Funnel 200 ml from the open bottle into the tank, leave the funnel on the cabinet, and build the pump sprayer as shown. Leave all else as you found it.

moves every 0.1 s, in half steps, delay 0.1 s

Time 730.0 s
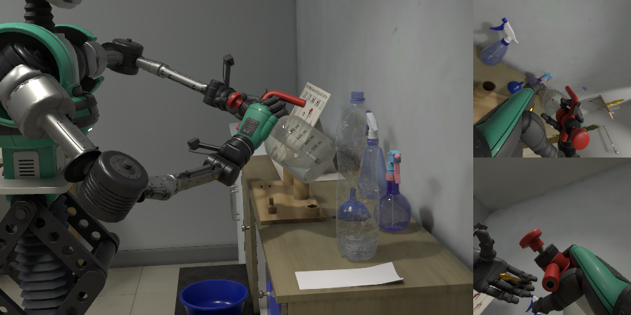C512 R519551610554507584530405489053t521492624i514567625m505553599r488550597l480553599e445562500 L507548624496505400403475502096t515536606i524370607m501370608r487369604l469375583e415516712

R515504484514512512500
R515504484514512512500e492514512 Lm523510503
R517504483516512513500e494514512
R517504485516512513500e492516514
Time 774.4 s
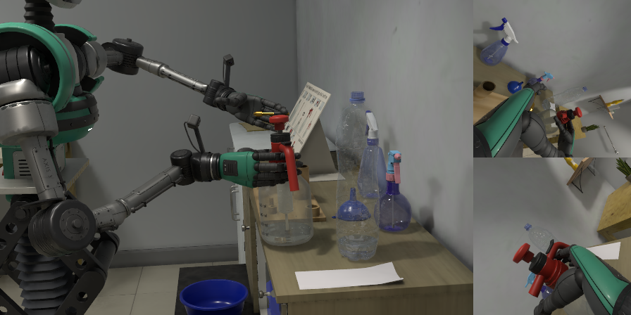C512 R522568574592500539539496408096t515488623i521602625m504606625r488607622l476596605e417584514 L507548624496505400403475502096t515536606i524371608m501370608r487369604l469375583e415516712

Ri504505498
Rm501511497 Lm522511504
Ri503505498
hold
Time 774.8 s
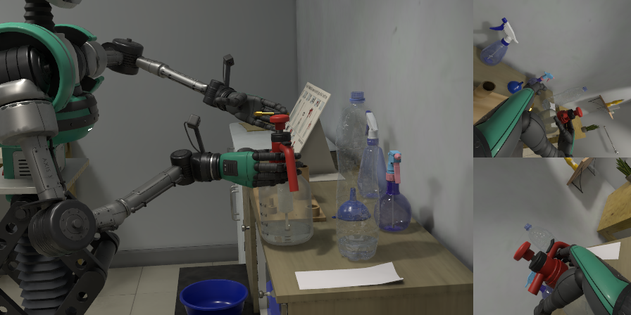C512 R522568574592500539539496408096t515488623i521604625m503607625r488607622l476597605e417584514 L507548624496505400403475502096t515536606i524371608m501370608r487369604l469375583e415516712

Rm502509497 Li476494490
hold
Rm502508497
Lm522511504
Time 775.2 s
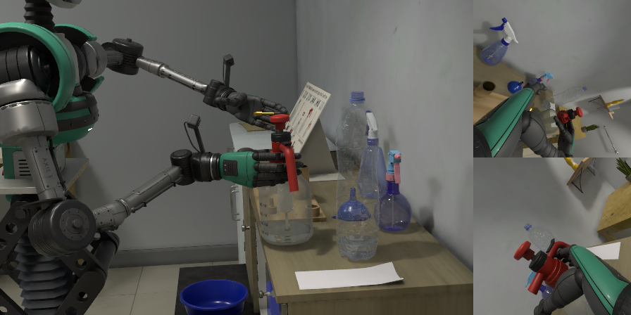C512 R522568574592500539539496408096t515488623i521605624m503608625r488607622l476597605e417584514 L507548624496505400403475502096t515536606i524370607m501370608r487369604l469375583e415516712

Rm502507497
Rm502507498 Lm523510504
Ri504504498m503507498
Rl497493503
